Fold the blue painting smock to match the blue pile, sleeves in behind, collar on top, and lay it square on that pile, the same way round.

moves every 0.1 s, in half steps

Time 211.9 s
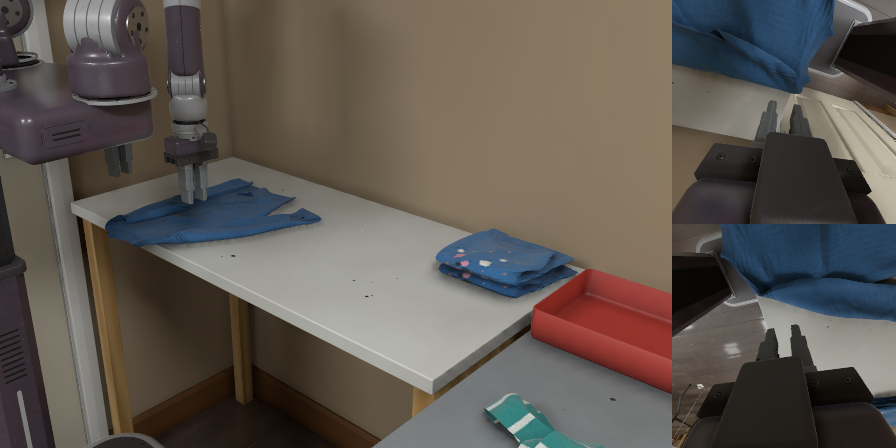C523 R431631595499600499572501570021e429504588 L384629629499600499441498419022e390502633

R530496508501506497500 L514496522502494499500
R526496506502504499500 L513496518502494499500
R519496505502504499500 L508496514502496499500
R511498503 L505498509502498499500
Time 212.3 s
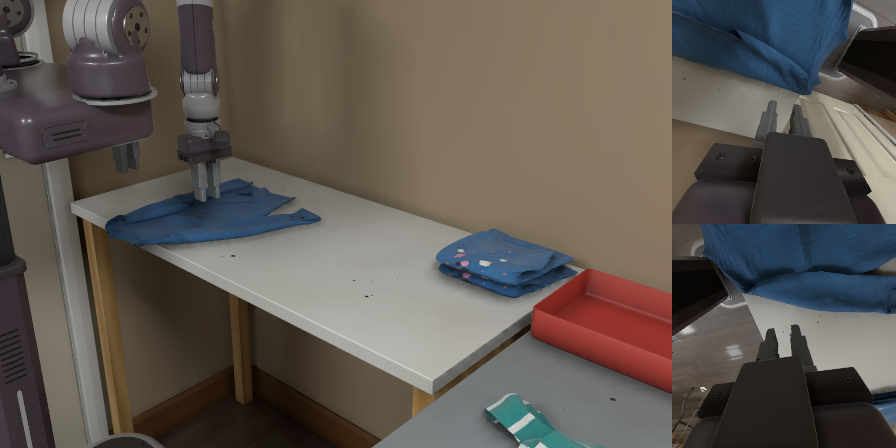C523 R437630596500600500575500567021e433504588 L387628633500600500445500417022e389501635

R505498502
hold
hold
hold
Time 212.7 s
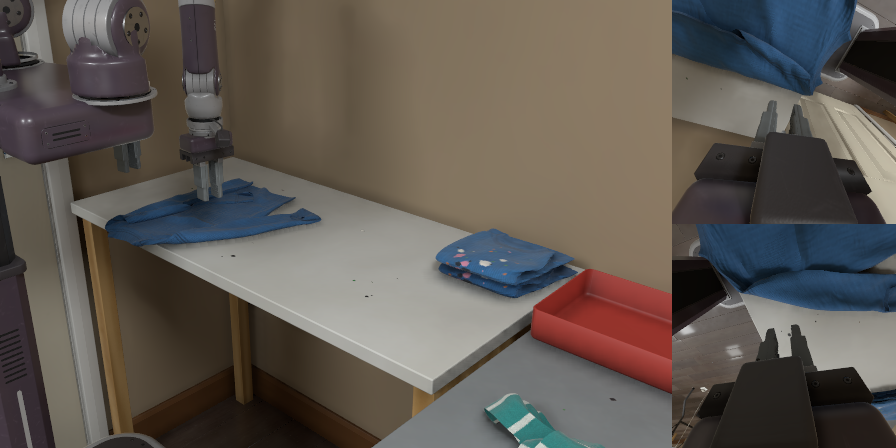C523 R438630597500600500575500566021e434504588 L387628634500600500445500416022e389501635

B500500497
B501500488
B501499475
R499500498 B502499462
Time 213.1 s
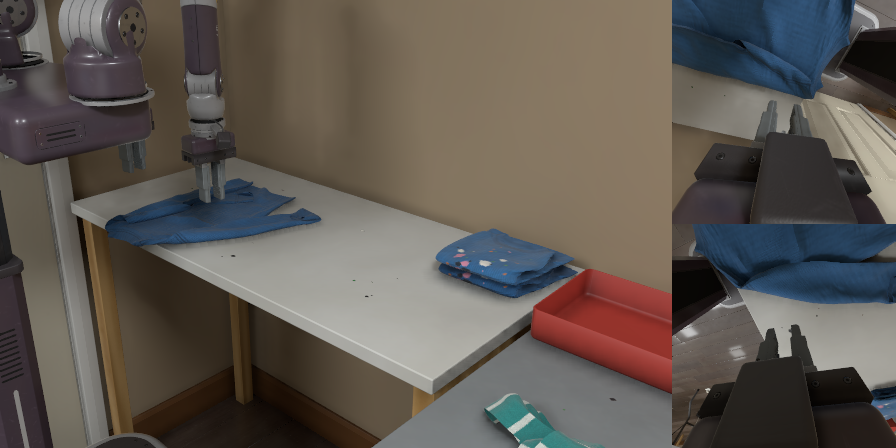C523 R440630593500600500578500562021e435504586 L391628633500600500441500419022e392501634

B502499450
B503498440
B503498433
B504498429
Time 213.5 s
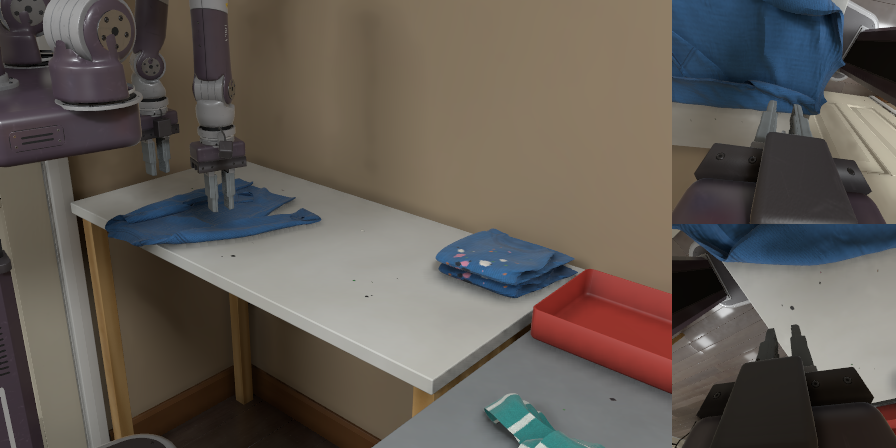C523 R446630580500600500588500547021e440504574 L406628628500600500427500432022e406501629

B504498426
B504497425
B503498428
B503498434
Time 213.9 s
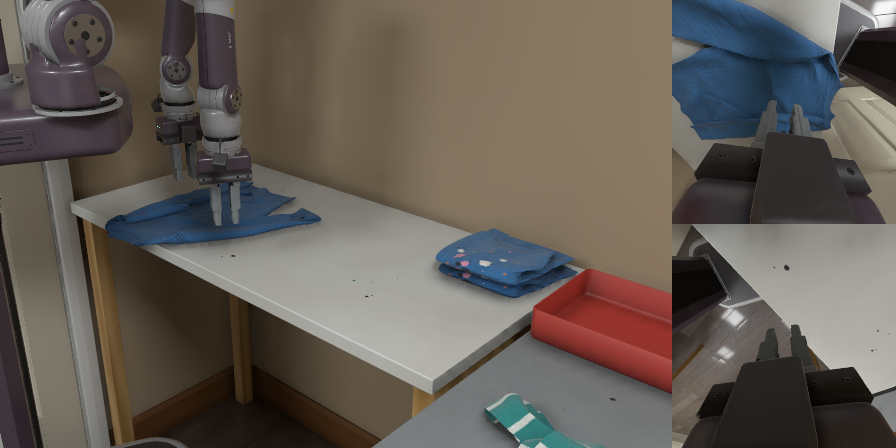C523 R451630564500600500596500528021e444504558 L421628619500600500415500448022e423501619

B503498441
B502498450
B501499461
B501500474
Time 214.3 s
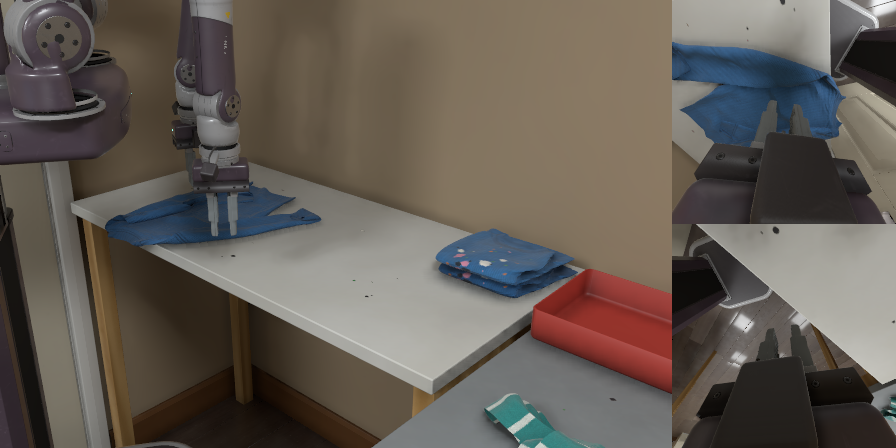C523 R452630552500600500599500513021e444504547 L431628610500600500408500461022e433501610

B501500488
hold
hold
hold
hold
